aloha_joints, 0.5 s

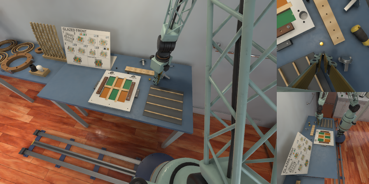R joints -19 41 121 4 17 -41, 648 226 883, 2 3 -100, 83 -56 0, 10. Torso joints 163. Base. Camera 49 227 1581, 55 13 -82, 24 -97 0
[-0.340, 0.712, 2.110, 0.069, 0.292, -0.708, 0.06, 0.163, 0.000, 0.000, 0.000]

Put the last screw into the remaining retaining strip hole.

[-0.342, 0.690, 2.108, 0.062, 0.318, -0.699, 0.00, 0.163, 0.000, 0.000, 0.000]
